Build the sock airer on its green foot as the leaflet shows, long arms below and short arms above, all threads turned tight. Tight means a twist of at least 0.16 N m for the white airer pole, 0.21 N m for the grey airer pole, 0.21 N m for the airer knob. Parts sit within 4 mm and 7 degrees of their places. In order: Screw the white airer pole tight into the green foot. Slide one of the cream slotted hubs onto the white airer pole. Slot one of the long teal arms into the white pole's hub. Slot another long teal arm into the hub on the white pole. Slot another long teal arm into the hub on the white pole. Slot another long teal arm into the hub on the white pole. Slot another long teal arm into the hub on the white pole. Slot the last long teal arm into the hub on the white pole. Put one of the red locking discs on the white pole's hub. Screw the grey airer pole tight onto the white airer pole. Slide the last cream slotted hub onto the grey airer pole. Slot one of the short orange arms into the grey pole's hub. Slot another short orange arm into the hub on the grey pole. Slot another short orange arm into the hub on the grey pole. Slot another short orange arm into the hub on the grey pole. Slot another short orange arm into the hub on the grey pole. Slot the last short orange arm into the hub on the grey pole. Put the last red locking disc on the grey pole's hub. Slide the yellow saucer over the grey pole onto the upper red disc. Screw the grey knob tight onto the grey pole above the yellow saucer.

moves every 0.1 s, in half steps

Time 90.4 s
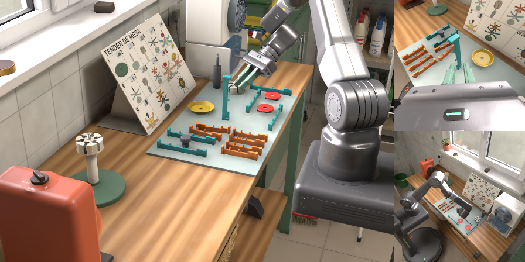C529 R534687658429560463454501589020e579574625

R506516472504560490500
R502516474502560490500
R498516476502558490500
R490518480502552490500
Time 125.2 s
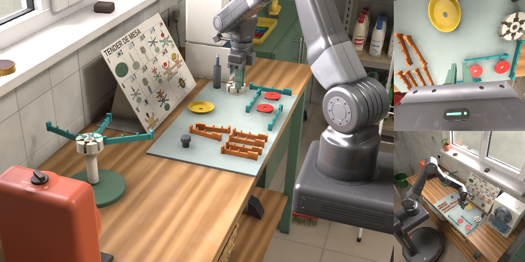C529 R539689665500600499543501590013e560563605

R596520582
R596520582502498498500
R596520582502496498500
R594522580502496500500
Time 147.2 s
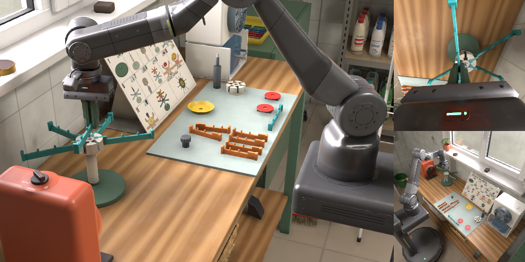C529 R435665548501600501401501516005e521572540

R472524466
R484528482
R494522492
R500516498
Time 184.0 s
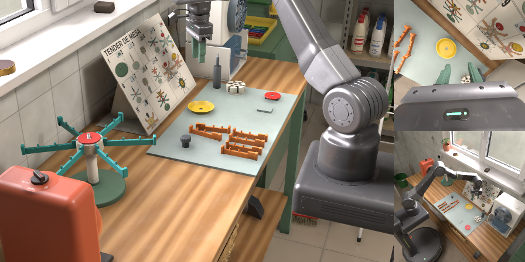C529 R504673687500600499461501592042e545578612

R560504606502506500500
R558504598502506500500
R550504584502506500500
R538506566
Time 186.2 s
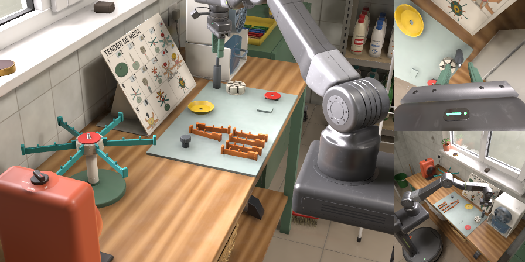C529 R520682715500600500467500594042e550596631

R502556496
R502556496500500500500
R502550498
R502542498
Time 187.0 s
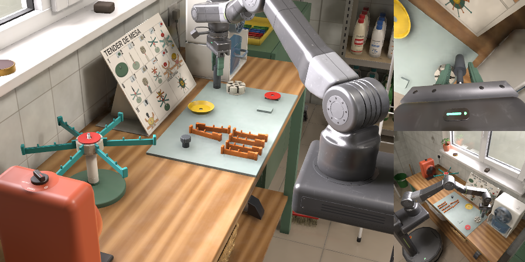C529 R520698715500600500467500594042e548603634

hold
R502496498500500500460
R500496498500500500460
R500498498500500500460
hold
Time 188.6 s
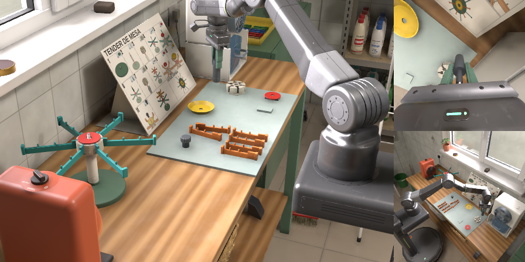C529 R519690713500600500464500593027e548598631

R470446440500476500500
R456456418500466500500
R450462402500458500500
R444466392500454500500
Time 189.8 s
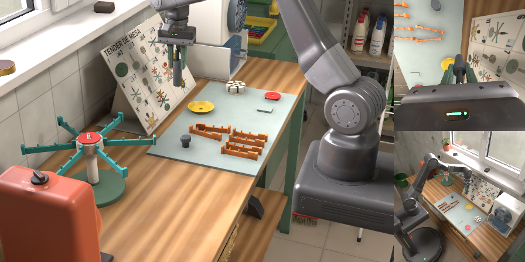C529 R484666649500600501402500518027e541565588

R440468388498446500500
R440468388500446500500
R442468388500448500500
R442470390498448500500
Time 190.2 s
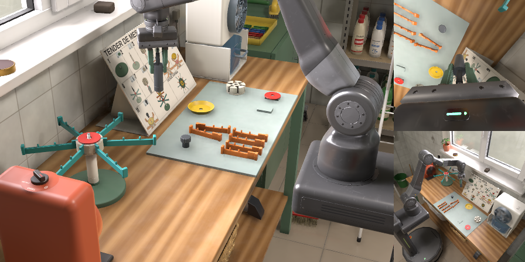C529 R471660625500600501403500477027e539561575

R442470390498446500500
R442476390500446500500
R442482390500448502500
R442488390498448502500
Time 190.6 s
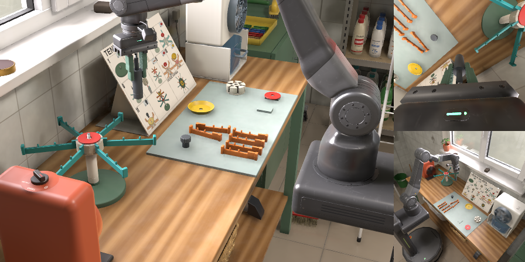C529 R458655601500600501420501440027e536561564

R442492392498448500500
R442494390500448500500
R442494390500450500500
R444494394500452500500
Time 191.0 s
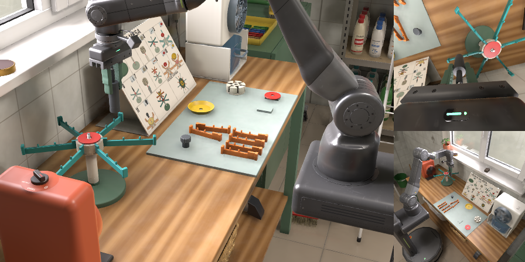C529 R444653577501600501449501414027e529564554

R448496400498454502500
R456498414498460502500
R466498432500470500500
R478498456500480500500
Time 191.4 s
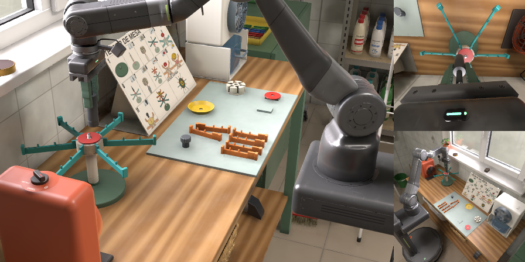C529 R434653557500600501477501403027e523570545

R488500474498488500500
R496498490
R500498498500498502500
hold
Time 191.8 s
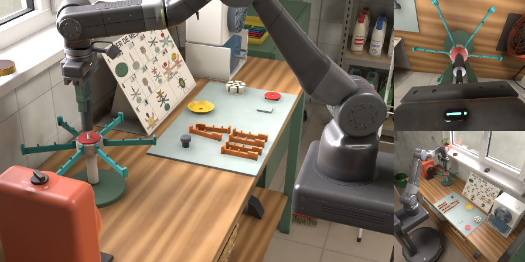C529 R432653554500600500483500402027e522571544

hold
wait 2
R504498504
R504498506
hold
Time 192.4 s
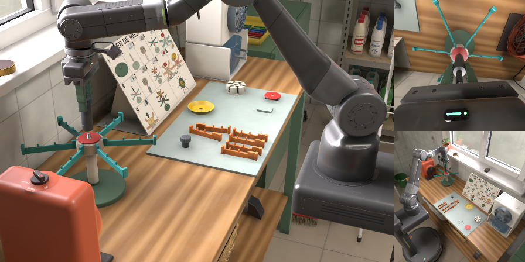C529 R432653554500600500483500402027e522571544

hold
hold
R504500500
R506506500
R504508500
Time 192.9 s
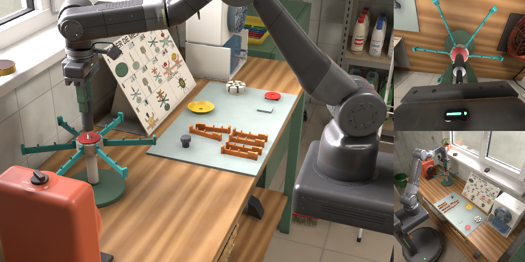C529 R432654554500600500483500402027e522571544

R502508502
R502510502
R504510502
R504508500
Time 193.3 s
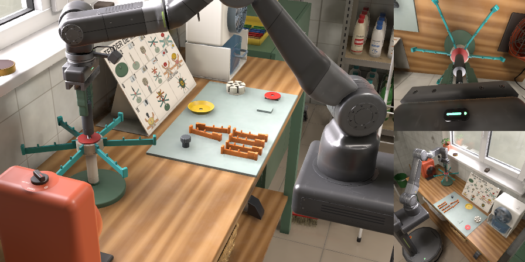C529 R432657554500600500483500402027e521571544

R504508500
R502510502
R502510502
R504508502
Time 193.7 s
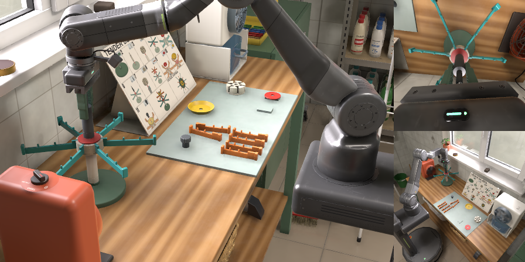C529 R432659554500600500483500402027e521572544

R504498502
hold
hold
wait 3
R504498502500544498500
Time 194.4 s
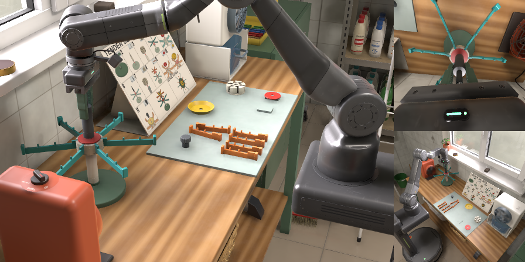C529 R432659554500600500483500402027e521572544

R504500500500586498500
R504500500500600500500
R504500500500602500500
R502500500498602500500
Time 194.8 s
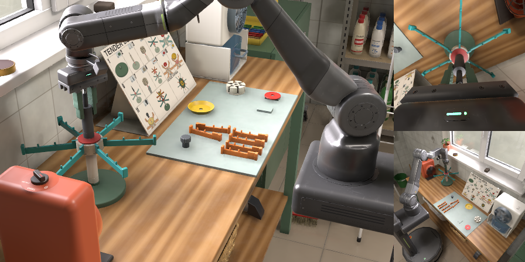C529 R432659554500600500423500436027e521572544

R502500500498602500500
R502500500500602500500
R502500500500602500500
R502500500498602500500
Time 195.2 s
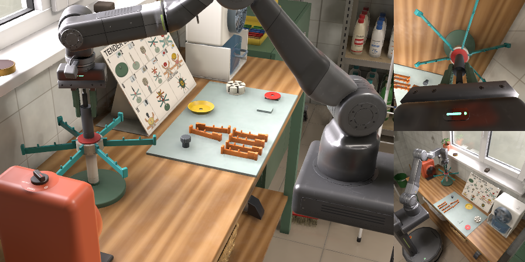C529 R432659554500600501400500508027e520572544

R502500502498602502500
R502500500500602502500
R502500500500602500500
R502500502500602502500
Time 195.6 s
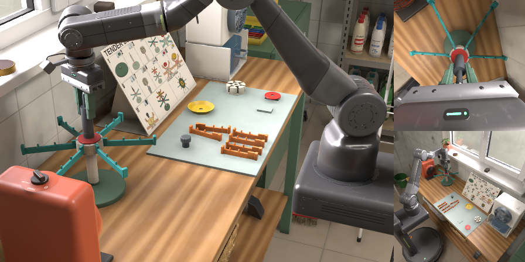C529 R432659554501600500434500575027e520573544

R502500502500602502500
R502500502500602502500
R502500502500602502500
R502500502500602502500
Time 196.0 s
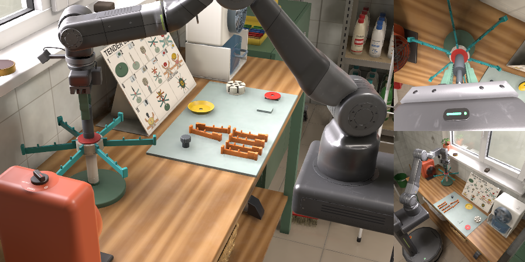C529 R432659554501600500505500600027e520572544

R502500502500604500500
R502500502500604500500
R502500502500602502500
R502500502502602502500
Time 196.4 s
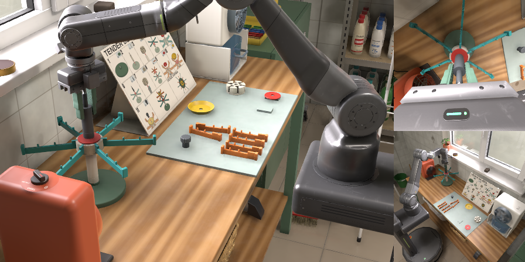C529 R432659554500600500574500567027e520572544

R502500502502602500500
R502500502500602500500
R504500502500602500500
R504500502502602500500
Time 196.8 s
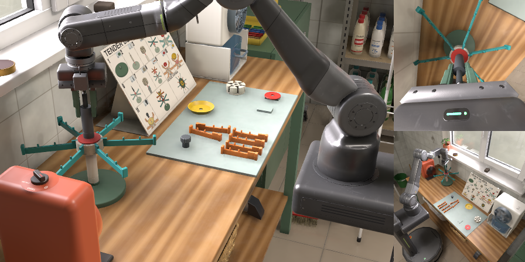C529 R432659554500600499600500497027e520572544

R504500502502602500500
R504500502500602500500
R504500502500602500500
R504500502500602500500
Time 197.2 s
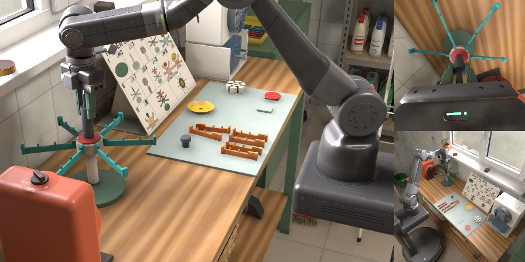C529 R432659554500600500569500428027e520572544

R504500502500596500500
R504500502500560500500
hold
hold
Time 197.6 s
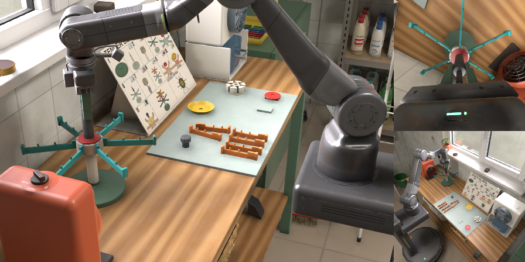C529 R432659554500600500530500405027e521572544

hold
R504500502500500500511
hold
hold
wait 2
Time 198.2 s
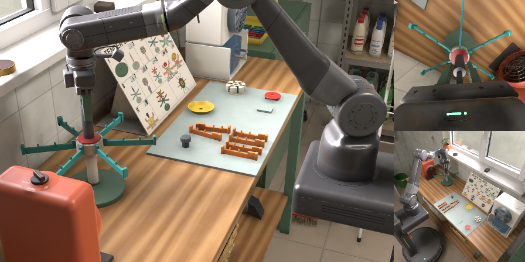C529 R432659554500600500530500405038e521572544

R502498500
R502498500500476500500
R502498500500436500500
R502498502500408500500
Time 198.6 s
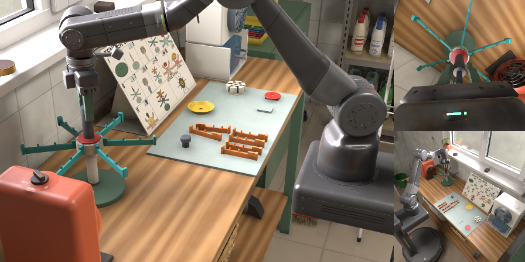C529 R432659554500600500550500414038e520572544

R502498502500398500500
R502498502500398500500
R502498500500398500500
R504498500500398500500
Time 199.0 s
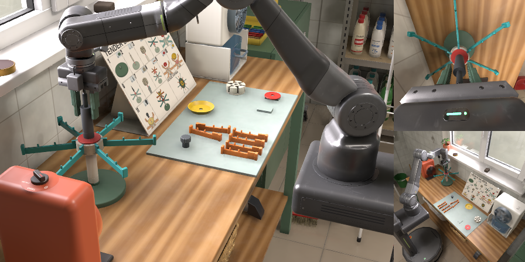C529 R432659554500600500596500473038e520572544

R504498500500398500500
R502498502500398500500
R502498502500398500500
R502498502500398500500
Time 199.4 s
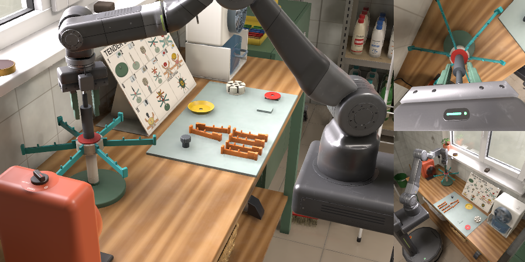C529 R432659554500600500588500548038e520572544

R504498500500398500500
R504498500500398500500
R502498500500398500500
R502498502500398500500
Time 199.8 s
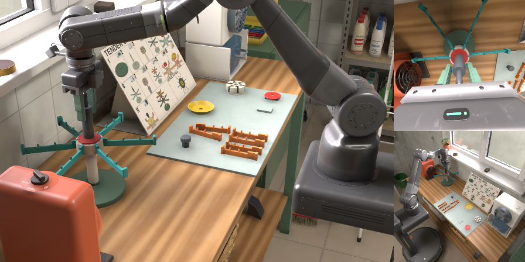C529 R432659554500600500529500596038e520572544

R502498502500398500500
R504498502500398500500
R504498500500398500500
R502498500500400500500
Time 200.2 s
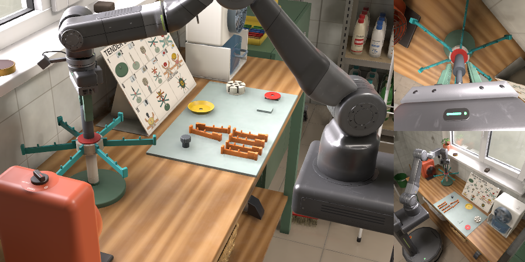C529 R432659554500600500454500589038e520572544

R502498500500400500500
R504498502500398500500
R504498502500398500500
R502498502500398502500
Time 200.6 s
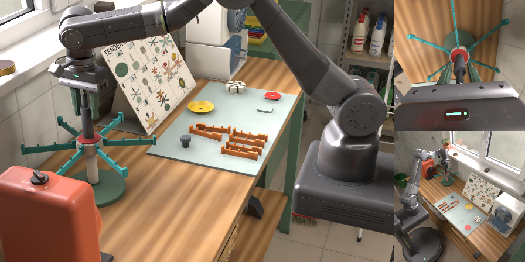C529 R432659554501600500405500532038e520572544

R502498500500398502500
R502498500500398500500
R502498500500398500500
R502498502500398500500
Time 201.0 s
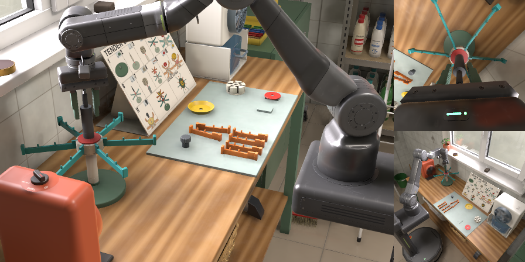C529 R432659554500600500410500457038e520572544

R504498502500398500500
R504498502500398500500
R504498500500398500500
R502498500500422502500
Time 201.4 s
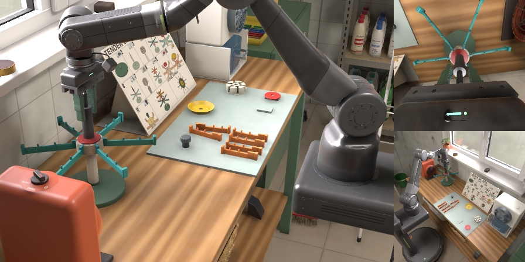C529 R432659554501600500466500406038e520572544

R502498502500462502500
hold
hold
R504498500500502500462
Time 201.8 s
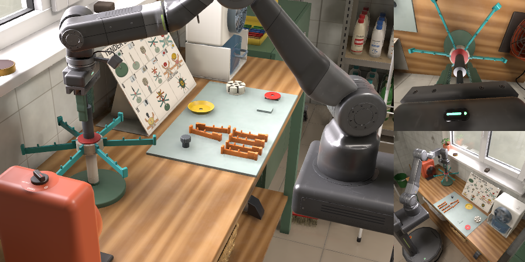C529 R432659554500600500482500402038e520572544

hold
R502498500500500500500
hold
hold
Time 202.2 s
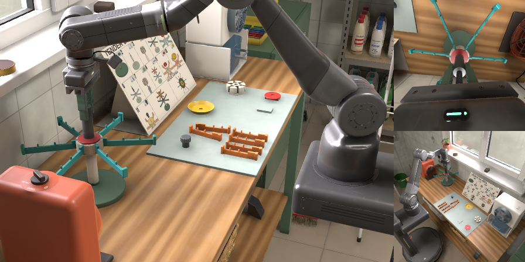C529 R432659554500600500482500402027e520572544

hold
R502498502500522500500
R502498502500564500500
R502498502500592500500
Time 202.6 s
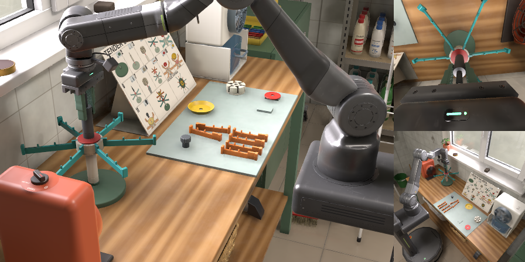C529 R432659554500600500452500412027e520572544

R502498502500600500500
R502498502500602500500
R502498502500602500500
R502498502500602502500
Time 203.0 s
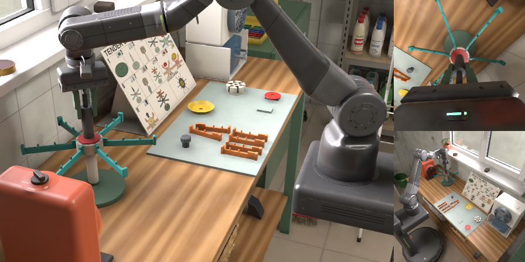C529 R432659554501600500405501470027e520573544

R504498502500602502500
R502498502500602502500
R502498502500602500500
R504498502500602502500
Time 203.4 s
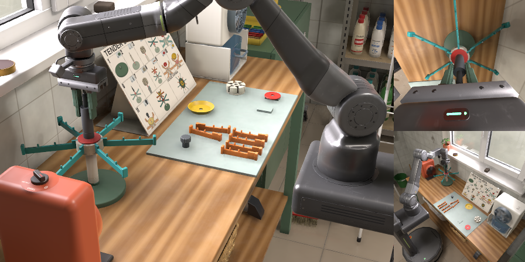C529 R432659554501600500411501545027e520573544

R504498502500602502500
R504498502500602500500
R504498502500602500500
R504498502500602500500
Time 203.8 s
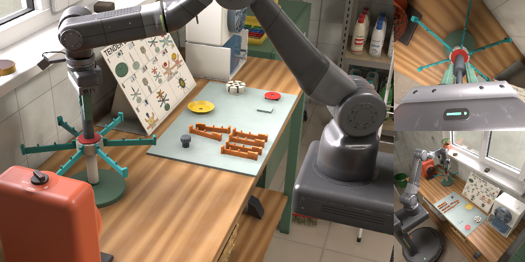C529 R432659554500600500467500595027e520572544

R504498502500602500500
R504498502500602500500
R504498502500602500500
R504498502500602500500
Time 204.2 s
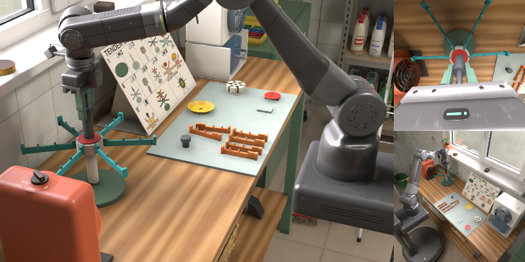C529 R432659554500600500543500590027e520572544

R504498502500602500500
R504498502500602500500
R504498500500602500500
R504498500500602500500
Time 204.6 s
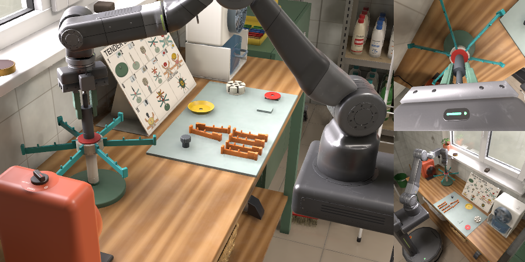C529 R432659554500600500594500535027e520572544

R504498500500602500500
R504498500500602500500
R504500500500602500500
R504500500500602500500
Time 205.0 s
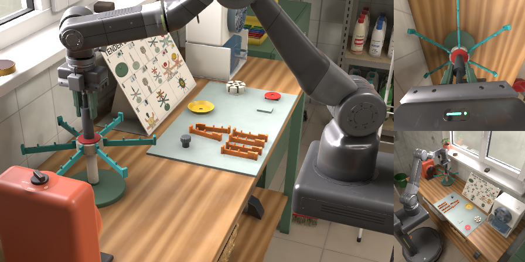C529 R432659554500600500591500459027e520572544

R502500500500602500500
R502500500500602500500
R502500502500602500500
R502500502500580500500
